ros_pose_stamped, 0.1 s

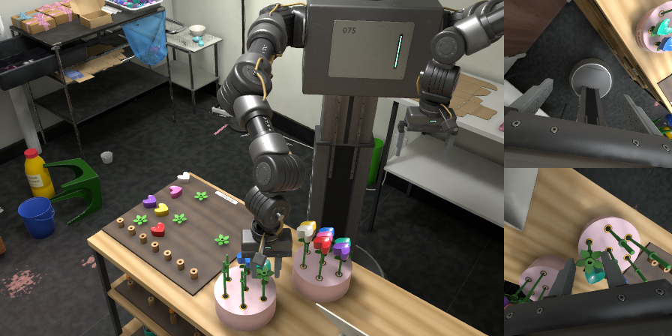R 664 -255 165, -1 0 -100, 11 -99 0, 42. L 364 130 321, 0 0 -100, 0 -100 0, 110. Camera 1430 -232 1043, -80 -6 -60, -7 100 0
right_pose: {position: {x: 0.6640, y: -0.2549, z: 0.1653}, orientation: {x: -0.999, y: -0.054, z: 0.004, w: 0.001}}
right_gripper: {position: 0.0422}
left_pose: {position: {x: 0.3644, y: 0.1304, z: 0.3206}, orientation: {x: 1.000, y: 0.001, z: 0.000, w: 0.000}}
left_gripper: {position: 0.1100}

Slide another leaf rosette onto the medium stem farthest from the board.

right_pose: {position: {x: 0.6642, y: -0.2549, z: 0.1471}, orientation: {x: -0.999, y: -0.054, z: 0.003, w: 0.000}}
right_gripper: {position: 0.0391}
left_pose: {position: {x: 0.3646, y: 0.1307, z: 0.3205}, orientation: {x: 1.000, y: 0.001, z: 0.000, w: 0.001}}
